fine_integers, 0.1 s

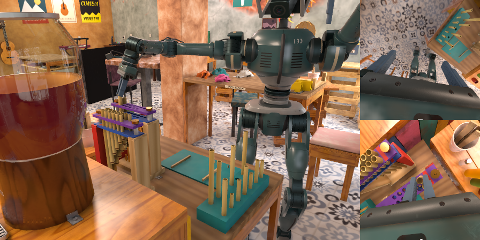R 436 -644 341, 26 -28 -92, -73 -68 1, 16. L 492 162 612, 0 0 -100, 0 -100 0, 110. Base. Camera 1423 -69 615, -90 -28 -34, -29 96 -2
43613,-64366,34115,26907,-11609,5287,1587,49174,16165,61236,31415,-2,1,11000,0,0,0

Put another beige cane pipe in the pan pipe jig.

43538,-64294,32332,26926,-11606,5312,1214,49169,16185,61233,31415,-3,1,11000,0,6,0
